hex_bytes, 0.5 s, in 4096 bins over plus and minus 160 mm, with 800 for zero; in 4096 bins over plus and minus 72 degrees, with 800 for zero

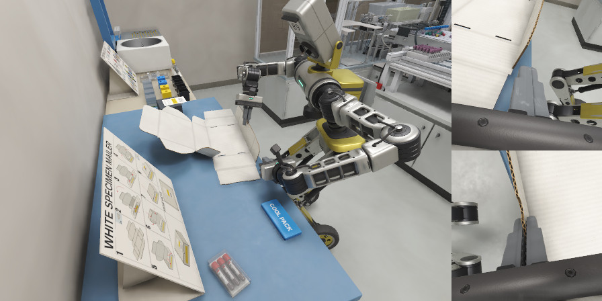R 74 557 970, -15 89 -44, -96 -24 -17, 3. L 130 568 710, -26 34 90, 96 0 28, 0. Base. Camera 1399, -2 59 81, 100 3 0

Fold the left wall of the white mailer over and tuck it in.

7E58C281D8D180181DFFC80180881D800800800FFF800800800
